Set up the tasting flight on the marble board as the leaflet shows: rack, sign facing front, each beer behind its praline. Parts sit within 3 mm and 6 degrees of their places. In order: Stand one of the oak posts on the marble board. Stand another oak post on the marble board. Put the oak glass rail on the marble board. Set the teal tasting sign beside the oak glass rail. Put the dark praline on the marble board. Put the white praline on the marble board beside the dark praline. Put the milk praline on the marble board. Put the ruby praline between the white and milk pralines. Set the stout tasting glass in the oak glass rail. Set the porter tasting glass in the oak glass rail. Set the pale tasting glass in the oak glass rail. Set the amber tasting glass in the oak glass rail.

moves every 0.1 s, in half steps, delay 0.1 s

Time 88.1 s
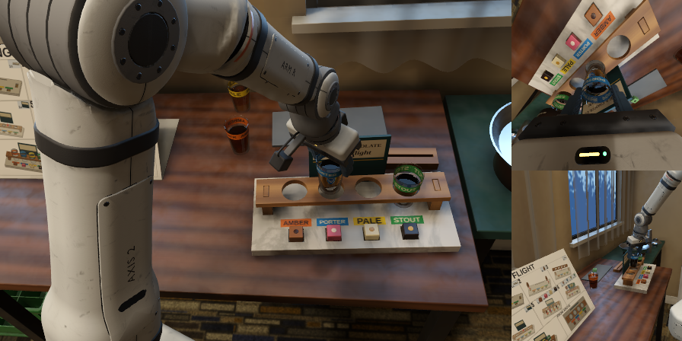C550 R521664386519596522425500566053e472542319

R504528500
R503536502
R502536501
R498534499
R498528499
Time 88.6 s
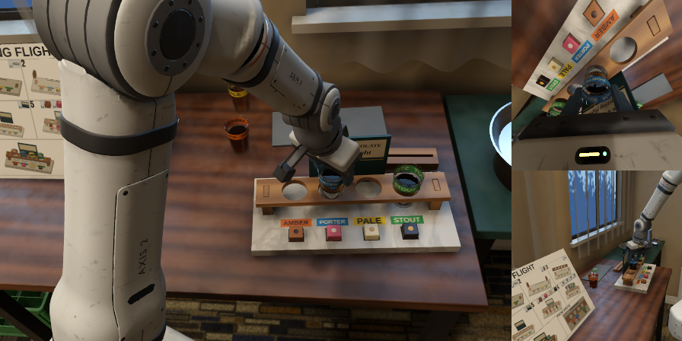C550 R522674386519596522425500566053e476545325

R500522500
R501516498
R500510500
hold
hold
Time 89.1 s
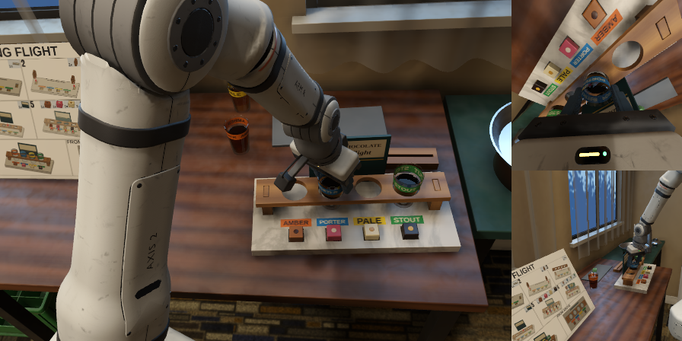C550 R522678386520596522425500566053e478547328

R500500500
R500500500500500500510
R500500500500500500508
hold
hold
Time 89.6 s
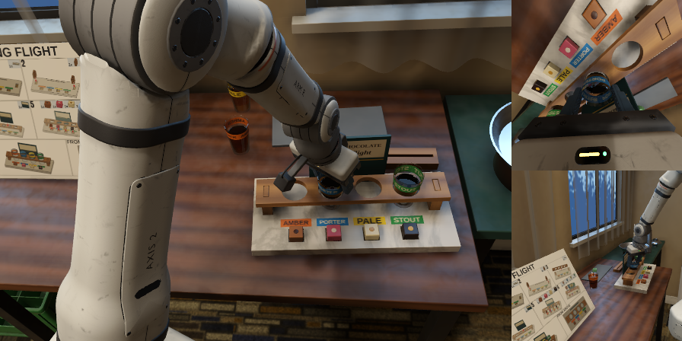C550 R522678386519596522425500566061e478547328

hold
hold
R500478500
R497456501
R486452501
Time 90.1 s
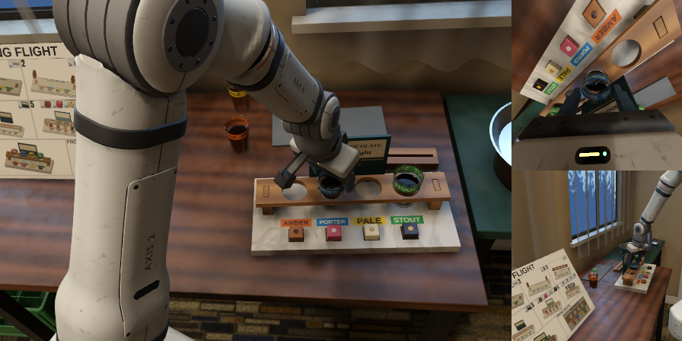C550 R522673386519596522425500566061e476545325

R473464502
R456480511
R440490518
R434498528
R435500538499498502509
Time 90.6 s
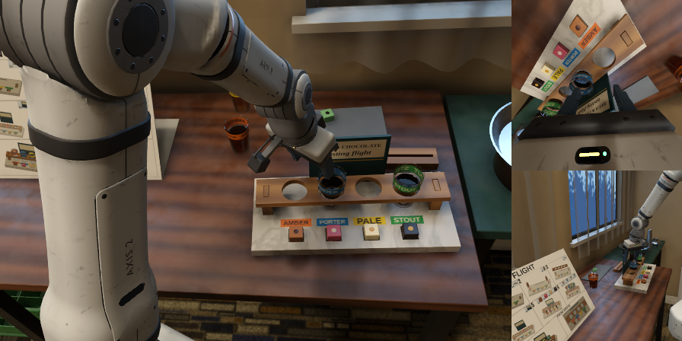C550 R509668390520596522425500566061e468542322

R435502554
R435502568502498501500
R439502582500494500500
R446502593498492503500
R453504605494492506500
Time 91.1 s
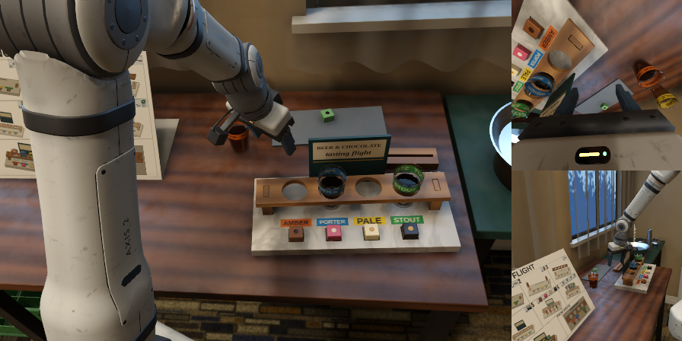C550 R492668410518596521423500563070e463546334

R457506610491490506500
R460506612490488508500
R465506612489488510500
R468506611489488510500
R468506611490488508500
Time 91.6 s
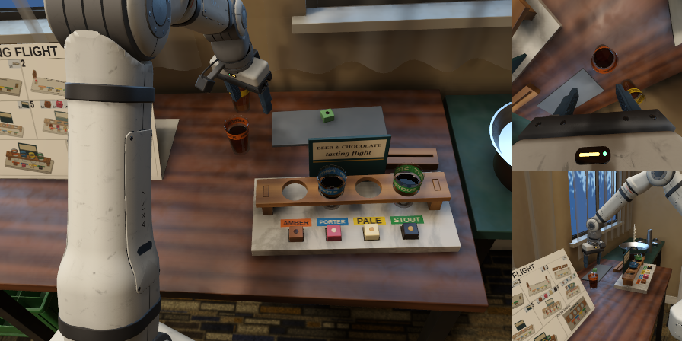C550 R482670441509599512417501555070e462562356

R467506609490488508500
R470506599488488509500
R479512574486490508500
R485516547489494507500
R494510522495498504500
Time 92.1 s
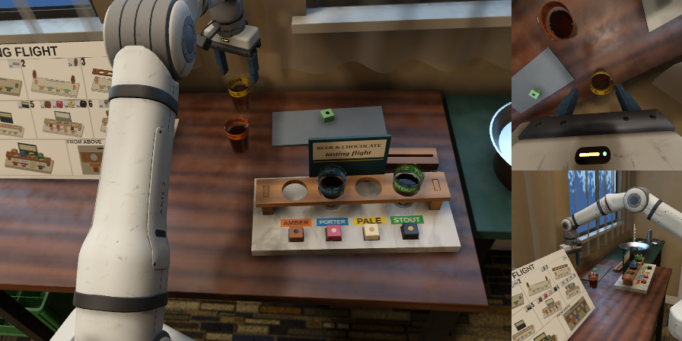C550 R475673463501600500412500547070e462586375

R499502506499500502500
hold
hold
hold
R498520496
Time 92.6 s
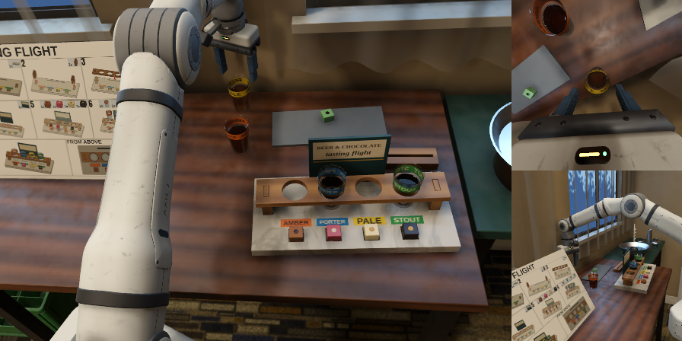C550 R475673464500600500412500547070e462588376

R496542495
R495550497
R498542499500500500475
R501522498
hold
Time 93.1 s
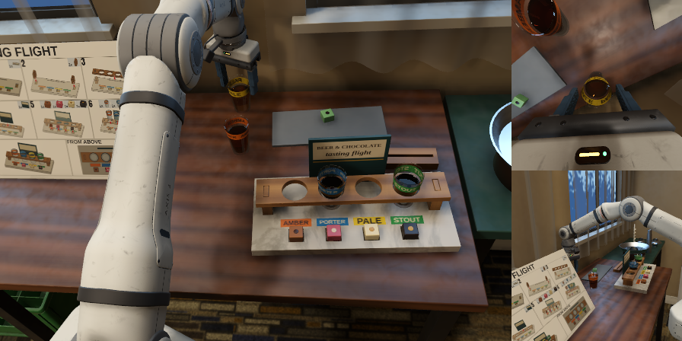C550 R474684463500600499412500547064e462591377

hold
hold
hold
hold
R500498500500500500491
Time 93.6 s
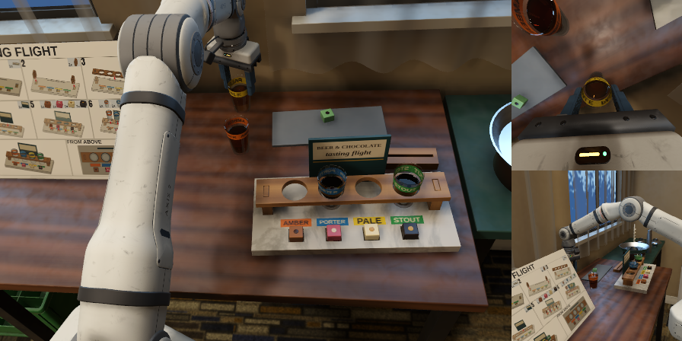C550 R474684463500600499412500547053e462591377

hold
hold
hold
hold
hold
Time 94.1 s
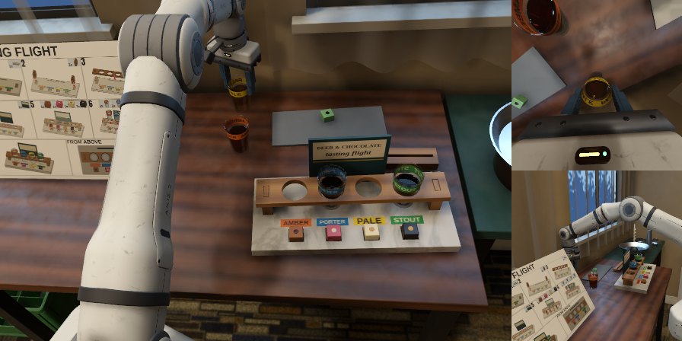C550 R474684463500600499412500547053e462591377

R498496499
hold
hold
hold
R503478495
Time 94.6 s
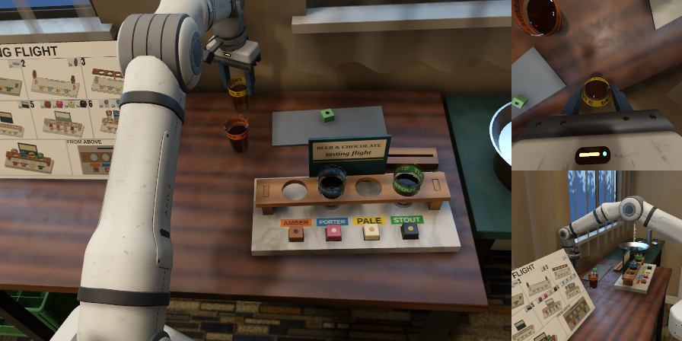C550 R474683463500600499412500547053e462591377

R511454486
R524440468500502500500
R534440451500504500500
R542442439500506500500
R548444433500506500500
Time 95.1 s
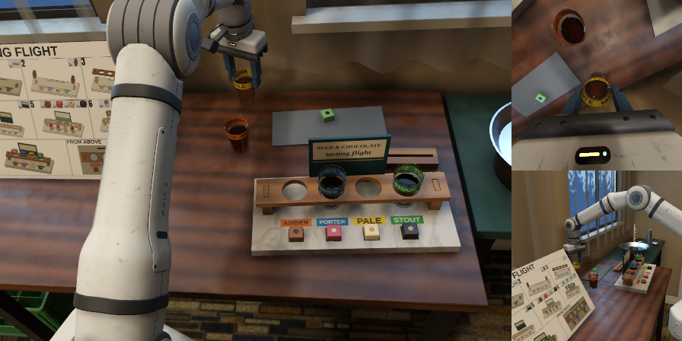C550 R481669453500600500413500550053e465576368

R550446432500506500500
R551446431500506500500
R551446431498506499500
R551448431497506501500
R551452431
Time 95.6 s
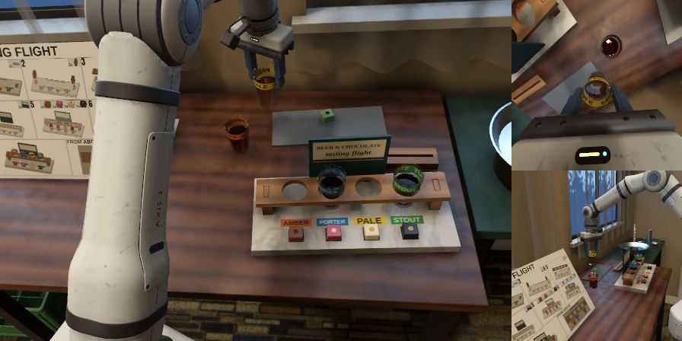C550 R495655434500600500416500554053e470560352

R552452429500506500500
R552452426
R552456426498506499500
R553460427498506499500
R554464425500506500500
